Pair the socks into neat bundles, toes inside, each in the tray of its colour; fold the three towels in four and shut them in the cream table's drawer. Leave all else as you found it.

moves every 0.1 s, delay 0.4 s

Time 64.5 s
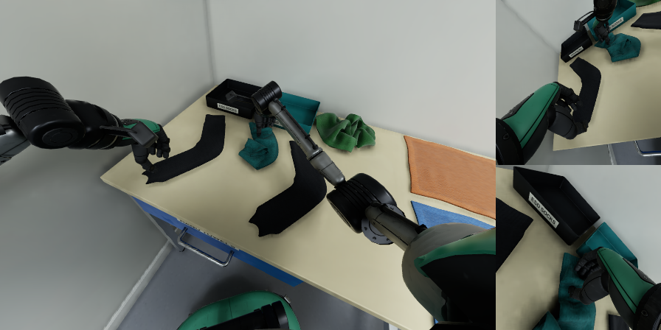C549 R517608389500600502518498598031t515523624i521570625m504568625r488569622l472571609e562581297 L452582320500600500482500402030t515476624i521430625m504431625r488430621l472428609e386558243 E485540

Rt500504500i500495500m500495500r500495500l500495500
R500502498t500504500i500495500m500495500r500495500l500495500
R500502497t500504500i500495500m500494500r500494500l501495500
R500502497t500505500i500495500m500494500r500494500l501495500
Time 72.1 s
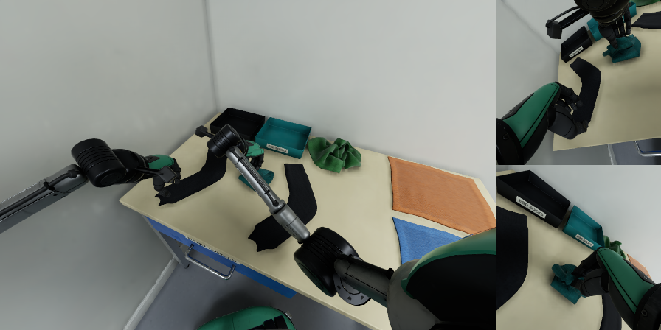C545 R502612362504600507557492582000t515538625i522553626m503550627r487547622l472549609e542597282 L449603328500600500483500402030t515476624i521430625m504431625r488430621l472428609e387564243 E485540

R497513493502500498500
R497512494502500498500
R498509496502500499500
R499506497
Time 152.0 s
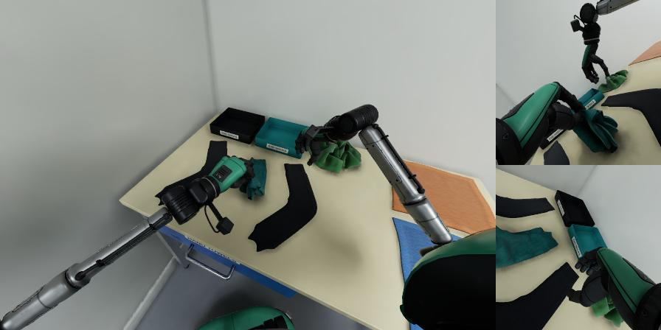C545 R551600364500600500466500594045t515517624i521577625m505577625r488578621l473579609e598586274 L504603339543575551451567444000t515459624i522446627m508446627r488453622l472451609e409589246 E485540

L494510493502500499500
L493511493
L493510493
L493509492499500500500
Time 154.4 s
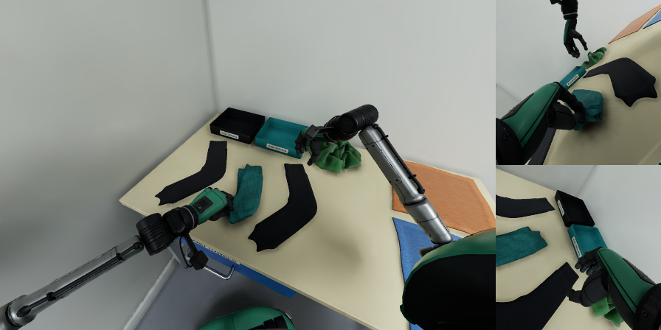C545 R551600364500600500466500594045t515517624i521577625m505577625r488578621l473579609e598586274 L488622322529589534441545433000t515459624i522446627m508446627r488453622l472451609e396583235 E485540

hold
hold
hold
L500500500
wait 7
L500500500499500501500
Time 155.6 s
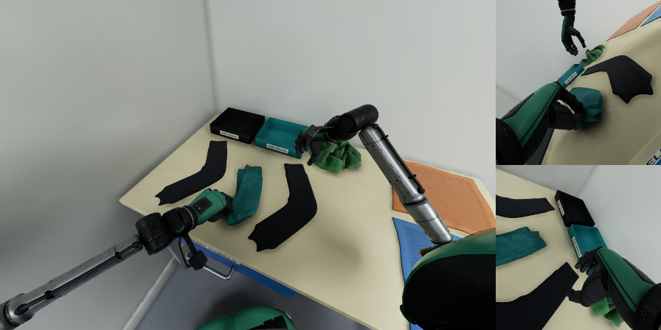C545 R551600364500600500466500594045t515517624i521577625m505577625r488578621l473579609e598586274 L487623321528591532441543432000t515459624i522446627m508446627r488453622l472451609e396582235 E485540

L500501500497500502500t505467482i497521491m497512494r499497500l499497500e498495507
L500501500497500503500t502490495i498503497m497499497r499489501l498487501
L499501500497500503500t501513500i499486500m498486499r499479501l499480501
L499500499497500503500t501520501i499482500m499486499r500483500l501480500
L499500499497500503500t502523501i500481499m499483500r501490499
L500501499497500503500t500513500i500491499m499492500r501492499l501493499
L500501499497500503500t500504500i500498499
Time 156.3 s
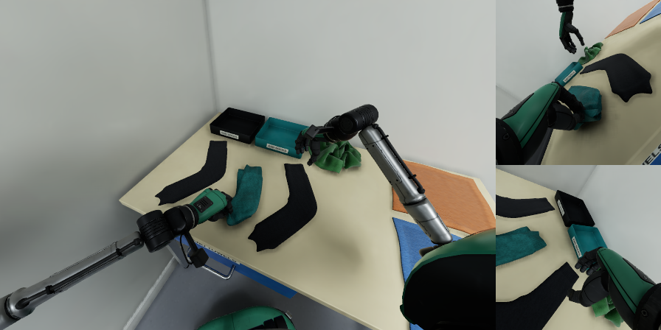C545 R551600363500600500466500594045t515517624i521577625m505577625r488578621l473579609e598586274 L487624321525592529440539430000t513459624i521445627m505444626r487446622l471444610e395581237 E485540

L500501500496500503500t500499500m500501500
L500501500496500503500m500501500
L499501500497500503500i500501500
L499501499498500502500
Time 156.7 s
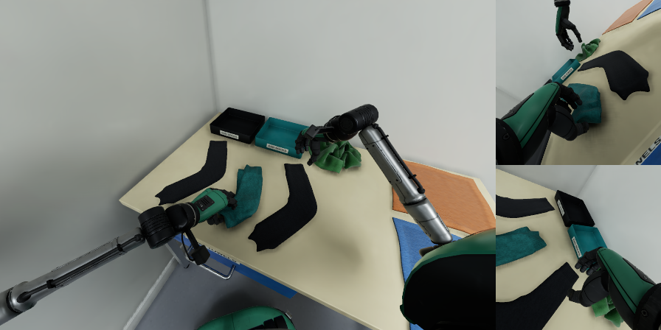C545 R551600364500600500466500594045t515517624i521577625m505577625r488578621l473579609e598586274 L487624320522594525438533429038t515480624i521427626m504427625r487430622l472427609e395580239 E485540

L500500499498500501500
hold
hold
hold
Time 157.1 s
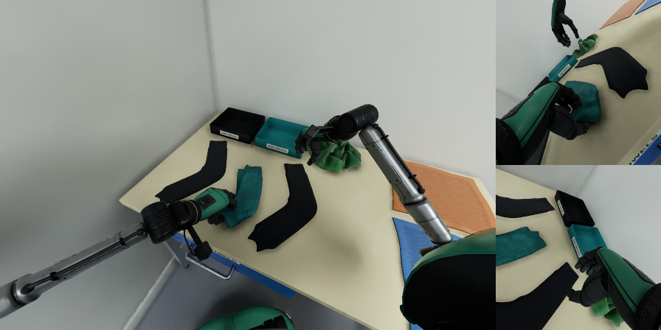C545 R551600364500600500466500594045t515517624i521577625m505577625r488578621l473579609e598586274 L486625320518596521437527427035t515479624i521428625m504428625r487427622l472426609e396579242 E485540

L498496499499499501500t500505500i500494500m500494500r500495500l500494500
L497491497499499502500t500511500i500489500m500489500r500489500l501490500
L496485497498498503500t500512500i500488500m500489500r500489500l500489500
L496481497496498503500t500508500m500493500
L497479499494496504500i500497500r500497500l500497500
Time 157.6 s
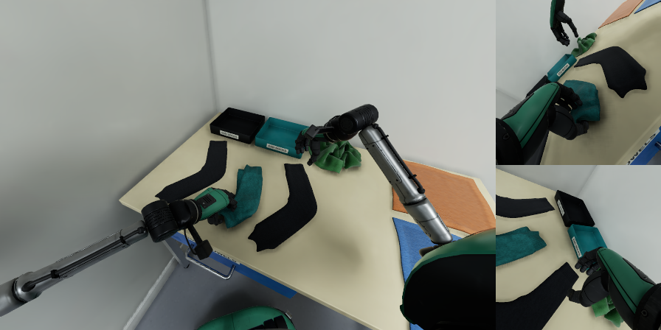C545 R551600364500600500466500594045t515517624i521577625m505577625r488578621l473579609e598586274 L487625320517597519437526427035t515479624i521428625m504428625r487427622l472426609e396578243 E485540

L500478502494494504500
L505479508493492505500
L508480514493491505500
L511483518493492504500
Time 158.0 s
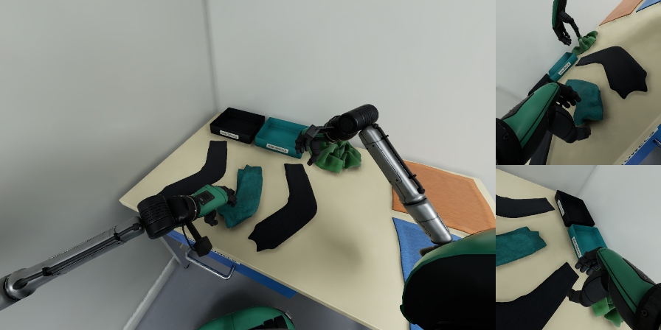C545 R551600364500600500466500594045t515517624i521577625m505577625r488578621l473579609e598586274 L485620319513598517437521425058t515490624i521416626m504417625r487416622l472414609e395576244 E485540

L512487519494493504500
L511491516496494503500
L509494512497496502500e514495518
L505496507499498501500
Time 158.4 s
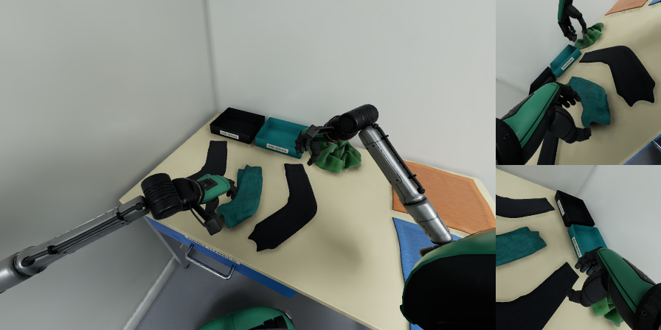C545 R551600364500600500466500594045t515517624i521577625m505577625r488578621l473579609e598586274 L486612321506599508444510418060t515491624i521416626m504416625r487416622l473413609e399575252 E485540

hold
hold
hold
L503502501
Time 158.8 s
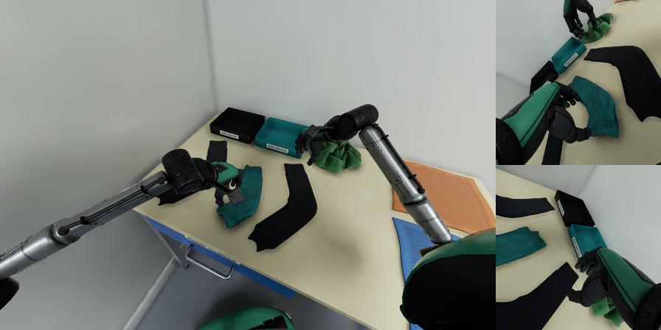C545 R551600363500600500466500594045t515517624i521577625m505577625r488578621l473579609e598586274 L490608327501600502451502413060t515491624i521416626m504416625r487415622l473413609e406574261 E485540

L507503503
L512506506500501500500
L515508507
L517512508500501500500
L517515508500502500500
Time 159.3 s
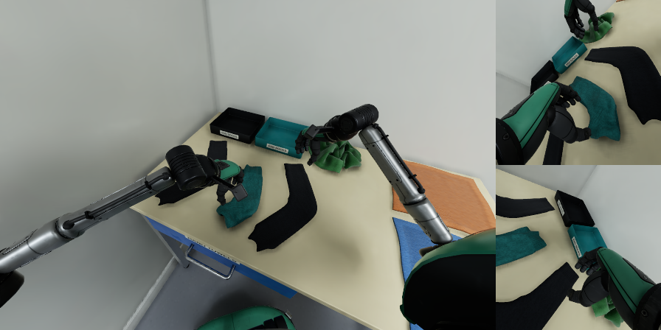C545 R551600364500600500466500594045t515517624i521577625m505577625r488578621l473579609e598586274 L491608328501600502451502413060t515491624i521416626m504416625r487415622l473413609e407573263 E485540

L514517507
L512518505
L508518504
L506518502
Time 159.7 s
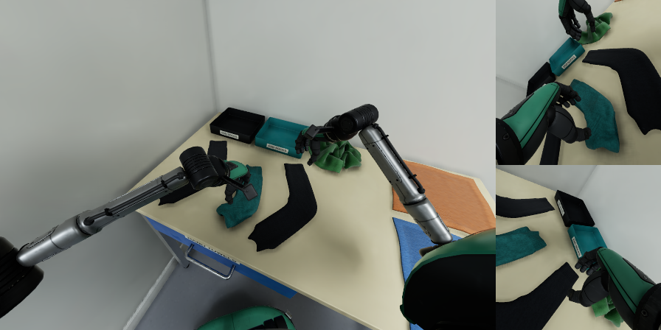C545 R551600363500600500466500594045t515517624i521577625m505577625r488578621l473579609e598586274 L496611331501600501450502413060t515491624i521416626m504416625r487415622l473413609e412574265 E485540

L503515501
L502511500500501500500
L501505501
hold
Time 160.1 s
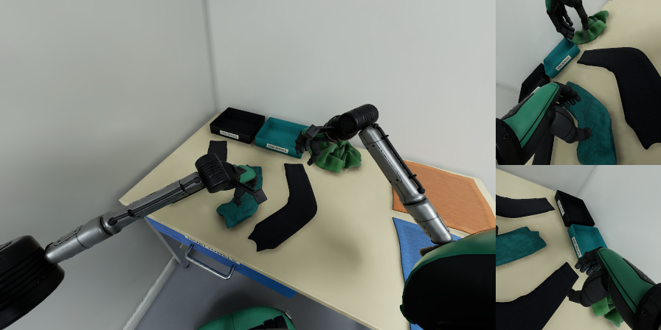C545 R551600363500600500466500594045t515517624i521577625m505577625r488578621l473579609e598586274 L501618333501600501449501414060t515491624i521416626m504416625r487415622l473413609e417577267 E485540

L500500500
hold
hold
L500503500
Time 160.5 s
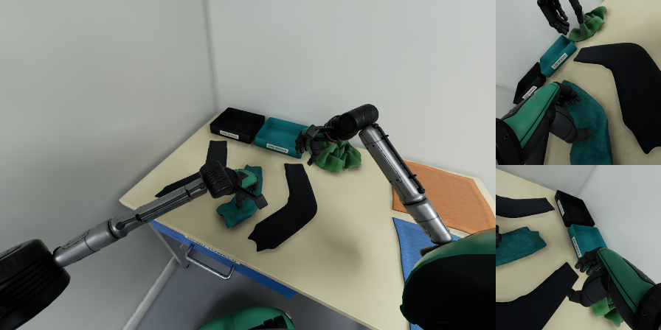C545 R551600363500600500466500594045t515517624i521577625m505577625r488578621l473579609e598586274 L502623334501600501448501414060t515491624i521416626m504416625r487415622l473413609e419579266 E485540

L500507500
L500510500
L500509500
L500509500
L500508499
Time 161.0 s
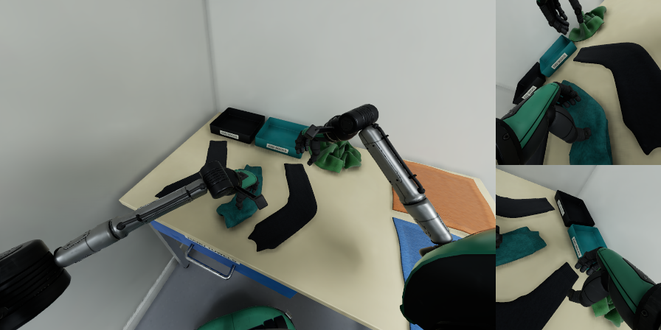C545 R551600363500600500466500594045t515517624i521577625m505577625r488578621l473579609e598586274 L502624334501600501448501414060t515491624i521416626m504416625r487415622l473413609e419579266 E485540

L500506499
hold
hold
hold
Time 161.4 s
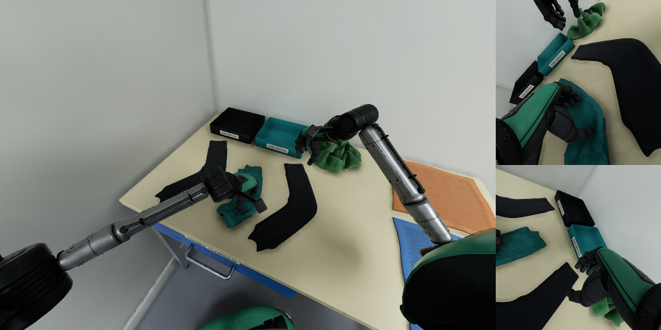C545 R551600363500600500466500594045t515517624i521577625m505577625r488578621l473579609e598586274 L502628334501600501448501414060t515491624i521416626m504416625r487415622l473413609e419580265 E485540

L500502500
hold
Lt500501500
L499502500
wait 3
Lt500495500i500504500m500505500r500504500l500504500
Lr500505500
Lt500495500i500505500m500505500r500505500
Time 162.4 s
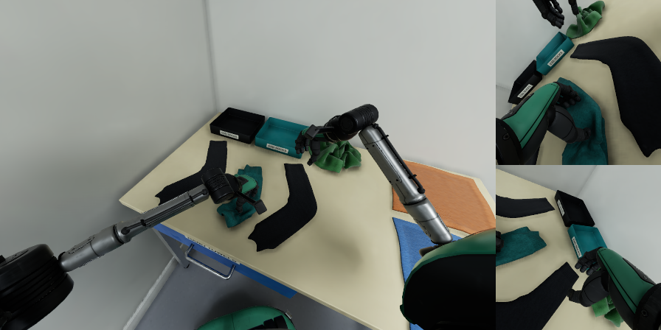C545 R551600364500600500466500594045t515517624i521577625m505577625r488578621l473579609e598586274 L502629334501600501448501414060t515491624i521416626m504416625r487415622l473413609e420581265 E485540

Lt500495500i500505500m500505500r500505500l500503500
Lt500495500i500505500m500505500r500505500l500504500
Li500505500m500505500r500505500
Lt500495500i500505500m500505500r500505500l500503500
Li500506500m500505500r500505500l500503500
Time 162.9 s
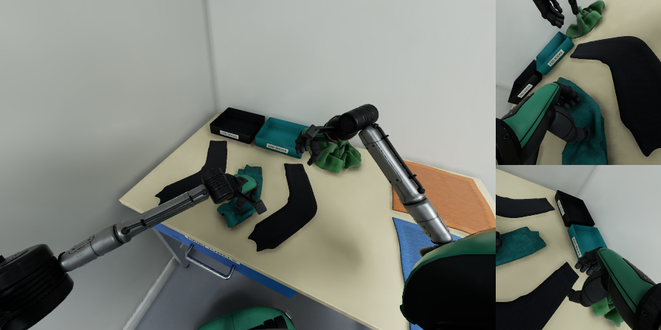C545 R551600364500600500466500594045t515517624i521577625m505577625r488578621l473579609e598586274 L502629334501600501448501414052t515488624i521420626m504421625r487420622l473417609e420580265 E485540

Lt500495500i500506500m500505500r500505500l500504500
Lt501495500i500506500m500505500r500505500
Lt501495500i500506500m500505500r500506500l500504500
Lt501494500i500506500m500506500r500506500l500504500
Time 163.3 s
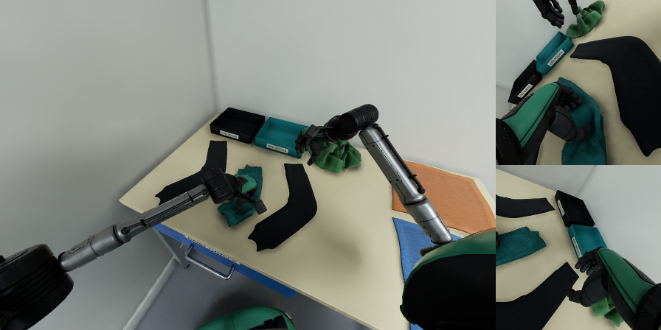C545 R551600364500600500466500594045t515517624i521577625m505577625r488578621l473579609e598586274 L502629334501600501448501414044t515486624i521426626m504427625r487427622l473422609e420580265 E485540

Li500506500m500506500r500506500l500504500
Lt500494500i500506500m500506500r500506500l500504500
Lt500494500i500506500m500506500r500506500l500505500
Lt500493500i500507500m500506500r500506500l500505500
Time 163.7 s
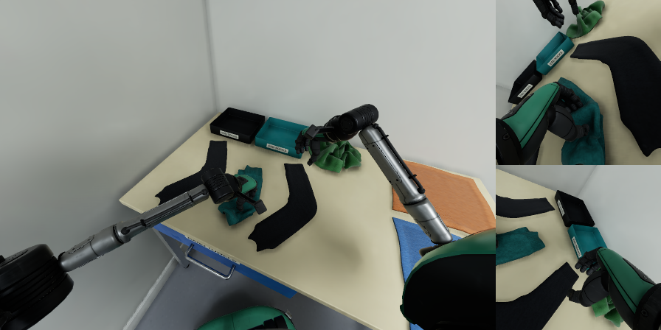C545 R551600364500600500466500594045t515517624i521577625m505577625r488578621l473579609e598586274 L502629334501600501448501414034t515483624i521434626m504433626r487433622l473426609e420580265 E485540

Lt500492499i500507499m500506499r500506500l500505500
Lt501492499i500508499m500507499r500506500l500505500
Lt501496499i500507499m500507499r500506500l500506500
Li500506500r500506499l500506500
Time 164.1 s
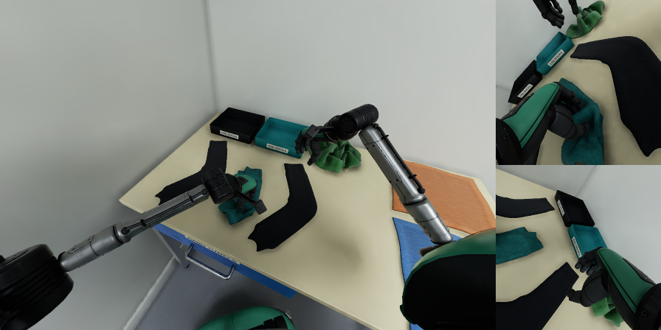C545 R551600364500600500466500594045t515517624i521577625m505577625r488578621l473579609e598586274 L502629334501600501448501414025t514480625i521440626m504440626r487440622l473432610e420580265 E485540

Lt500498500i500506499m500506500r500506499l500506500
Li500506498m500506499r500505500l500506500
L500502499t500496500i500504499m500504499l500506500
Lt501481496i499509496m501504497l500508500
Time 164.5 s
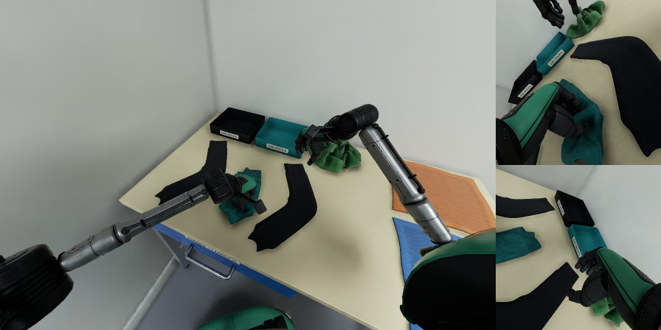C545 R551600364500600500466500594045t515517624i521577625m505577625r488578621l473579609e598586274 L502629334501600501448501414016t515478625i521447626m504446626r487447622l473438610e420580265 E485540

Lt503465489i498516493m501508495
Lt505454479i497524487m502512493
Lt505457481i497523488
Lt505458481i497525487m503513494
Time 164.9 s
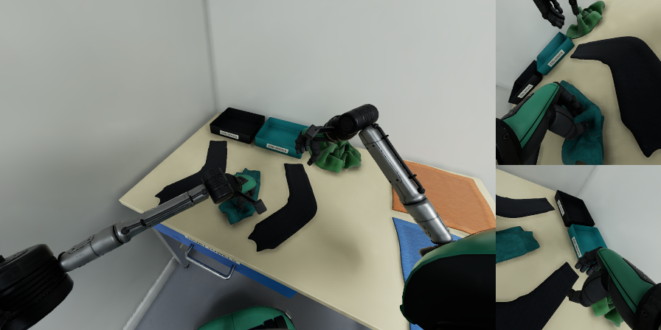C545 R551600364500600500466500594045t515517624i521577625m505577625r488578621l473579609e598586274 L502629334501600501448501414013t515479625i521450626m503450626r487452622l472446610e420580265 E485540

Lt505458480m504514494
Lt505457479
hold
Lm503514492
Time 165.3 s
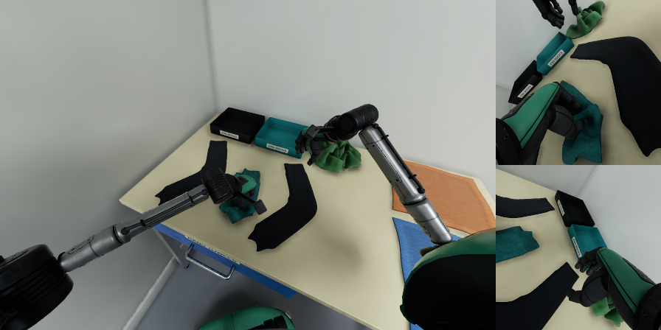C545 R551600364500600500466500594045t515517624i521577625m505577625r488578621l473579609e598586274 L502629334501600501448501414006t515471624i521450625m502451625r487453622l472451610e419581265 E485540

hold
hold
Lt505456479
hold
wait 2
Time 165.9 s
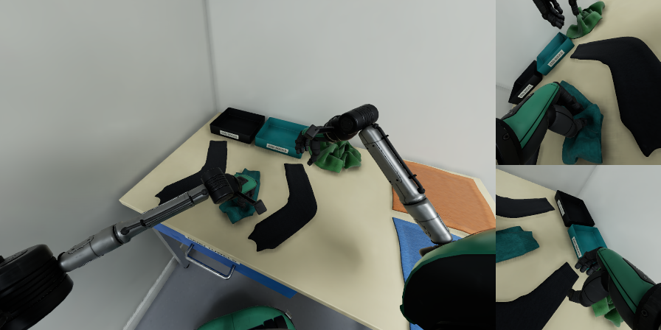C545 R551600364500600500466500594045t515517624i521577625m505577625r488578621l473579609e598586274 L502628334501600501448502414005t515471624i521451625m504451627r487452622l472451610e419581265 E485540

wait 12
L501500501501499500500
L501497502502499499500
L502492504502499498500
L502487506503499498500e499495503
L504483508504498498500
L505482510504498498500
L505482511504498497500
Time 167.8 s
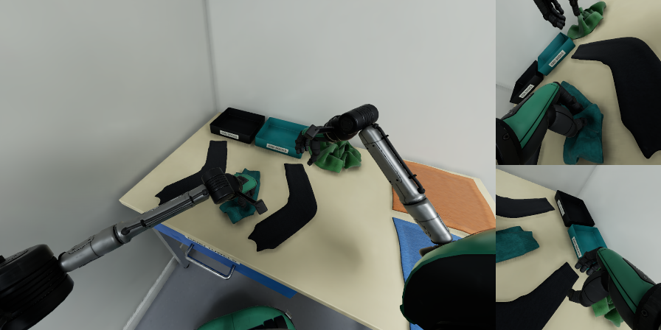C545 R551600364500600500466500594045t515517624i521577625m505577625r488578621l473579609e598586274 L503628334501600503449503414005t515471624i521450625m505451627r487452622l472451610e420581265 E485540

L505482512505498497500
L505484513506497497500
L506485514508497496500
L506486517509497496500
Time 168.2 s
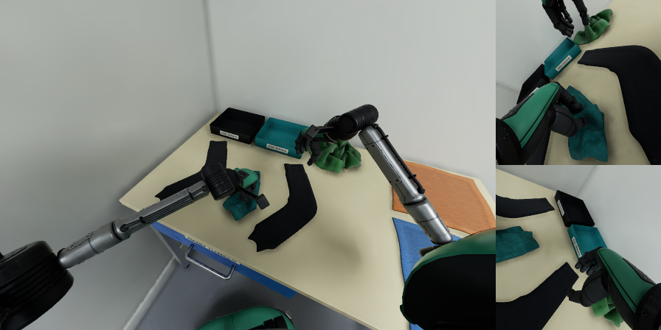C545 R551600364500600500466500594045t515517624i521577625m505577625r488578621l473579609e598586274 L504623338504600507451508413005t515471624i521450625m505451627r487452622l472451610e420579266 E485540

L506486519509497495500
L506486521510497495500
L505488520510497495500
L504490517510497496500
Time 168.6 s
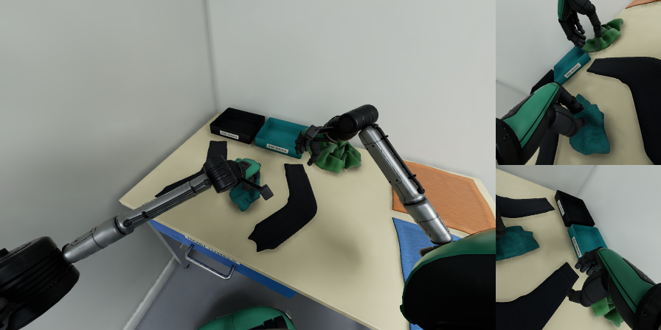C545 R551600364500600500466500594045t515517624i521577625m505577625r488578621l473579609e598586274 L506616343508599515455517413005t515470624i521450626m505450627r487452622l472451610e421579267 E485540

L503492513510497495500
L501496507511497495500
L499500500512497495500
L498501494514497495500
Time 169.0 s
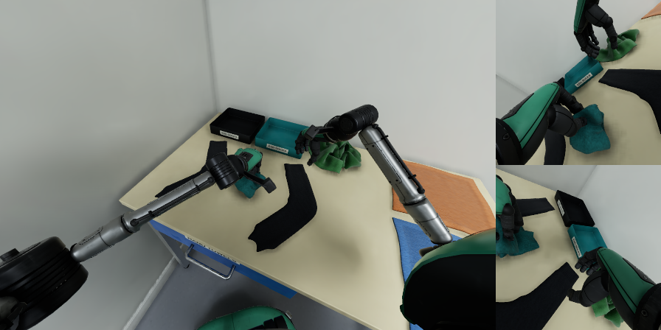C545 R551600364500600500466500594045t515517624i521577625m505577625r488578621l473579609e598586274 L509611352513595528460531414005t515470624i521450626m505450627r487452622l472451610e424580268 E485540

L497501490514497494500
L496502488513498495500e497520474
L496502487512498495500e498518474
L496502488509498497500e500515478
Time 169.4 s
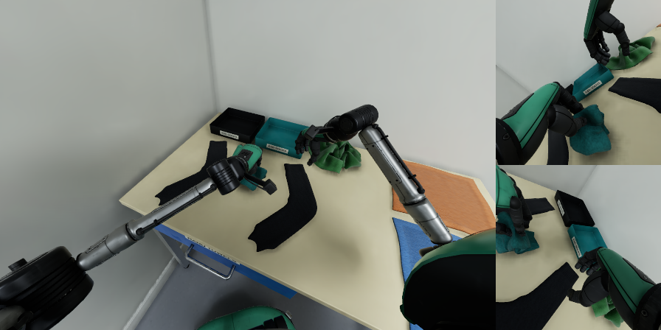C545 R551600364500600500466500594045t515517624i521577625m505577625r488578621l473579609e598586274 L509609356517589542466546418005t515469624i521449626m505450627r487452623l472451610e425584264 E485540

L497502491506499498500
L498501495
L499500498502500499500
hold
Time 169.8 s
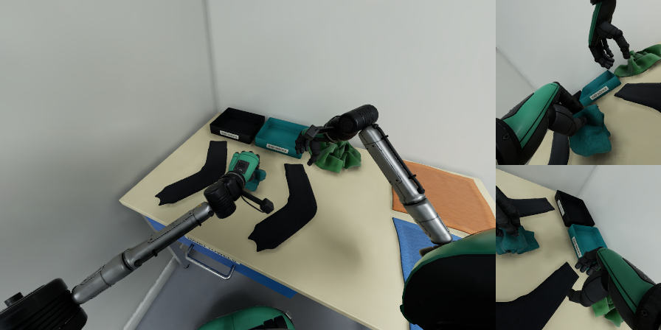C545 R551600364500600500466500594045t515517624i521577625m505577625r488578621l473579609e598586274 L508609352522578558472562427005t515469624i521449626m504449628r487452623l472451610e425592254 E485540

hold
hold
hold
hold
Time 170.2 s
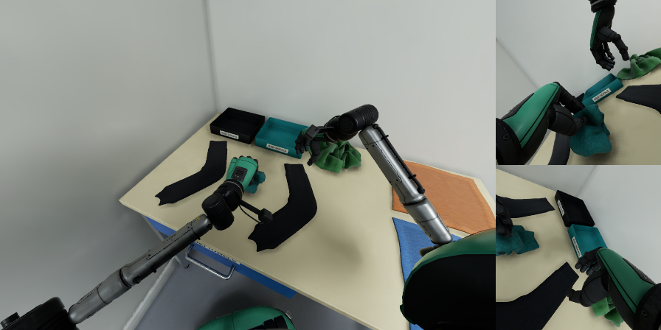C545 R551600364500600500466500594045t515517624i521577625m505577625r488578621l473579609e598586274 L507609350523574563474567430005t515469624i521449626m504449628r487452623l472451610e425595249 E485540

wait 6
L500500499
L499501497
L498503494501499500500
L497504491
L496504489502499499500
L496504488
L496506488501499499500
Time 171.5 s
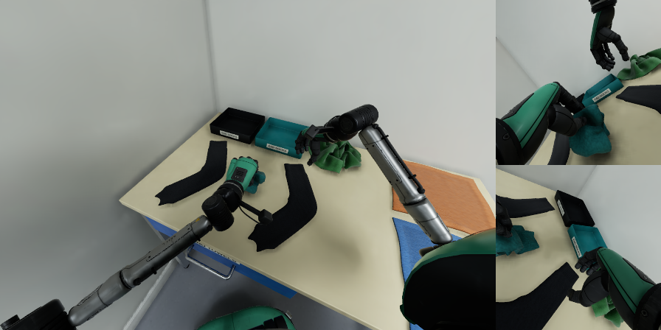C545 R551600364500600500466500594045t515517624i521577625m505577625r488578621l473579609e598586274 L507609349523574563474567430005t515469624i521449626m504449628r487452623l472451610e425596249 E485540

L496506488
L496506488
L496505488499500501500
L496505488498500501500
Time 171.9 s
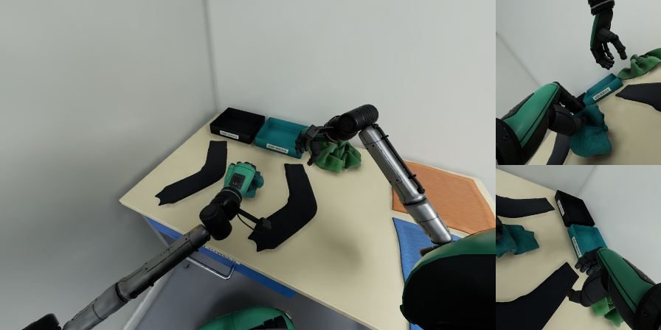C545 R551600364500600500466500594045t515517624i521577625m505577625r488578621l473579609e598586274 L506611346523573565476569431005t515469624i521449626m504449628r487452623l472451610e424598244 E485540

L496506488497500501500
L496506488497500501500
L496506489497500501500
L496505490495500501500
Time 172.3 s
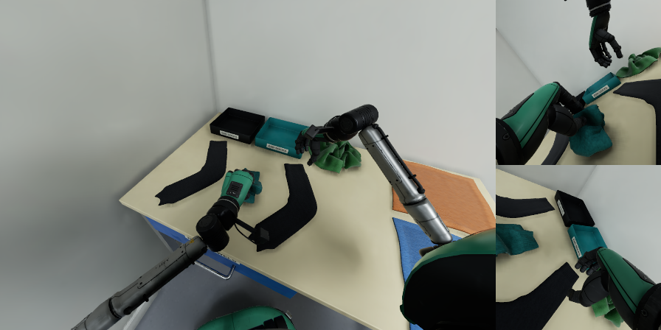C545 R551600364500600500466500594045t515517624i521577625m505577625r488578621l473579609e598586274 L504613341522573565476569431005t515469624i521449626m504449628r487452623l472451610e422599239 E485540

L496506490493499502500
L496506490492500503500e491493507
L497507491491500504500
L497506492491500504500
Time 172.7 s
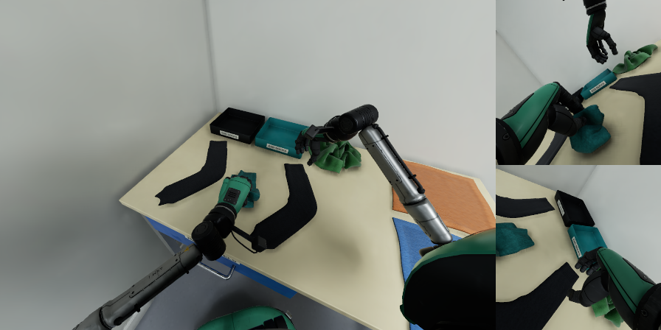C545 R551600364500600500466500594045t515517624i521577625m505577625r488578621l473579609e598586274 L503616336521576562475565429005t515469624i521449626m504449628r487452623l472451610e420599236 E485540

L498505493491500503500
L499505494493500502500
L499503496495500501500
hold
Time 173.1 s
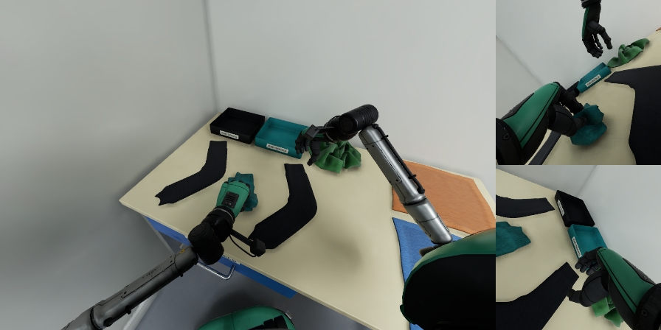C545 R551600364500600500466500594045t515517624i521577625m505577625r488578621l473579609e598586274 L501619332518583553473556422005t515469624i521449626m504449628r487452623l472451610e416597238 E485540

hold
L500500500
hold
hold
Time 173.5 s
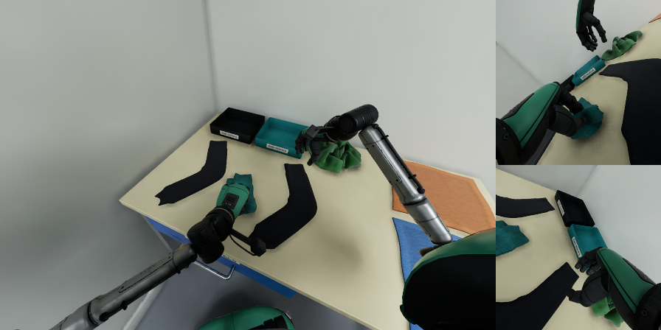C545 R551600364500600500466500594045t515517624i521577625m505577625r488578621l473579609e598586274 L501621329516588545471548417005t515469624i521449626m505449628r487452623l472451610e415596240 E485540

L500500500499500501500t505462482i497522489m500512492r500498499l499498500
L500500499497500501500t502481493i499503497m499497496r500492500l498487501
L500500499497500501500t501505500i500481501m500480499r500477501l499475501
L500500499497500501500t500515500i499476499m502479499r500478500l501474500
L499500500497500502500t500520501i499477498m502484498r501480499
L500500500496500502500i500486498m502488499r501489498
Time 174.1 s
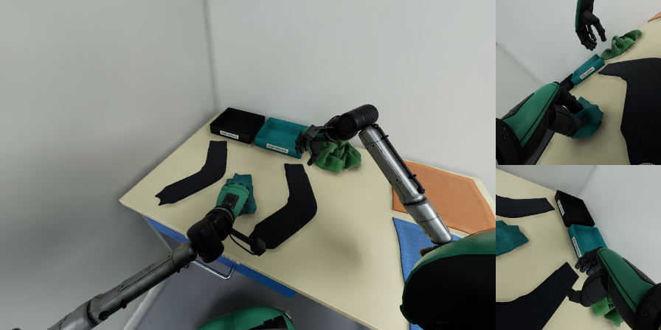C545 R551600364500600500466500594045t515517624i521577625m505577625r488578621l473579609e598586274 L500621329515589544471546416005t515469624i522448626m501449627r487451622l472450610e415596240 E485540

L500500499496500501500t500505501i500496500m501494500l501497499
L500500499496500501500t500499501r500498500
L499500500497500501500t500498500
L499500500497500501500i500501500
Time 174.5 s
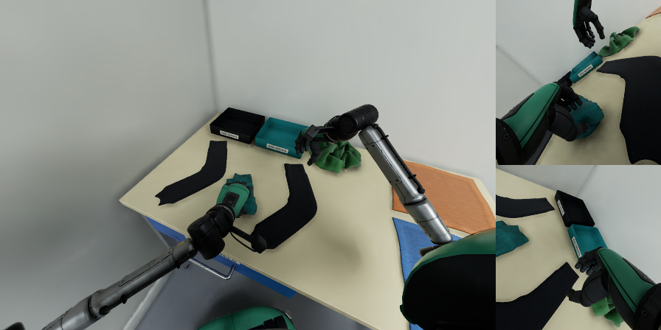C545 R551600364500600500466500594045t515517624i521577625m505577625r488578621l473579609e598586274 L500621328513591540470542414041t515482624i521424625m503428625r487426622l472423610e415595242 E485540

L499500499497500501500i500501500
L500500499497500501500
L500500499497499501500
L500500500497500501500
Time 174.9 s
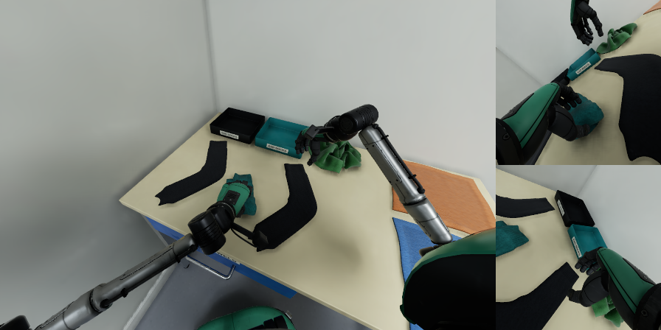C545 R551600364500600500466500594045t515517624i521577625m505577625r488578621l473579609e598586274 L500622328512593535469537412046t515484625i521422625m504423625r488423622l473421609e416594244 E485540

L500500500498500501500
hold
hold
hold
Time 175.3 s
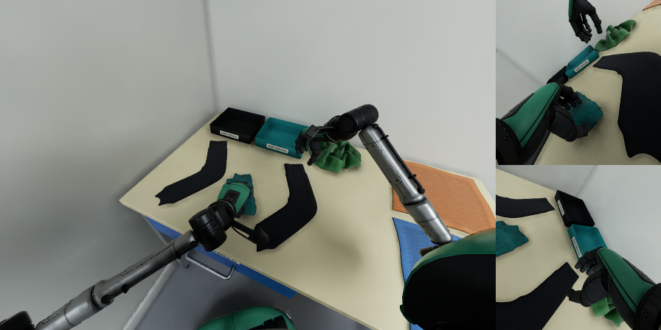C545 R551600364500600500466500594045t515517624i521577625m505577625r488578621l473579609e598586274 L500622327511595531470533411045t515484624i521423625m504423625r488423622l473421609e416594245 E485540

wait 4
L499494498499500500500
L497488496498500501500
L494480494496500501500
L492476492495500501500e492490508
L489471492496499501500e490489508
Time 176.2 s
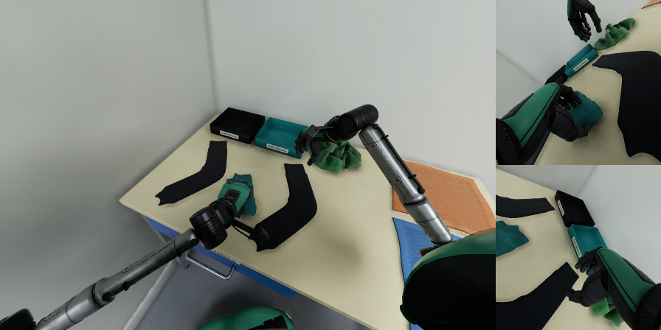C545 R551600364500600500466500594045t515517624i521577625m505577625r488578621l473579609e598586274 L500622327510595530469531410045t515484624i521423625m504423625r488423622l473421609e416594246 E485540

L485471493
L479472496499498501500
L473474500500498500500
L467476503500497500500
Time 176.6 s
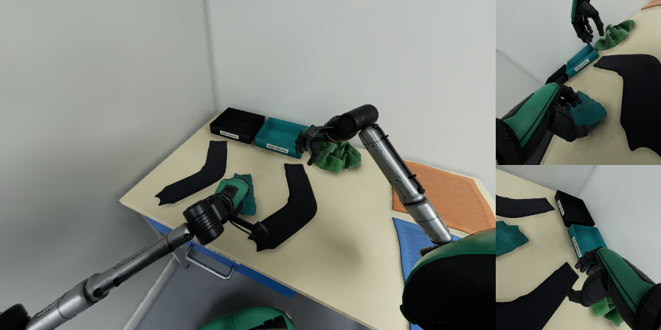C545 R551600364500600500466500594045t515517624i521577625m505577625r488578621l473579609e598586274 L498615325509596525469527409045t515484624i521423625m504423625r488423622l473421609e414591247 E485540

L464478505500497500500
L462478506500497500500
L462479507501498500500
L463480506501497500500e476482489
